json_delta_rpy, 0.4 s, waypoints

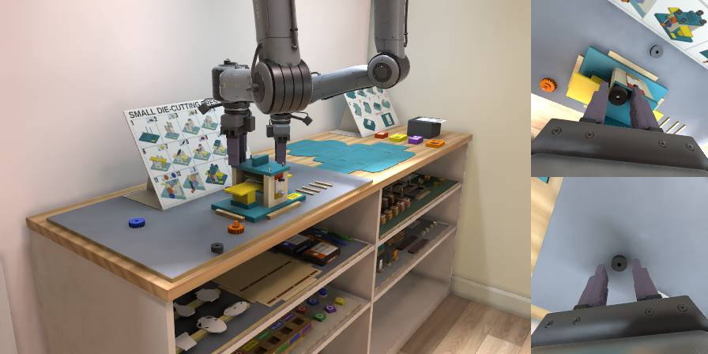R 352 -234 894, 0 0 -100, -70 71 0, 39. L 256 80 977, 0 0 -100, 31 -95 0, 35. Base. Camera -578 988 1307, 60 -74 -30, -78 -63 0

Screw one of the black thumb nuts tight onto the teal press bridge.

{"right": {"position": {"x": 0.4, "y": 0.2, "z": 0.1}}, "left": {"position": {"x": 0.9, "y": 1.4, "z": -1.1}, "rotation": {"roll": -0.1, "pitch": 0.1, "yaw": 15.7}}, "base": {"forward": 0.0, "left": 0.1, "turn_left": 0.0}}
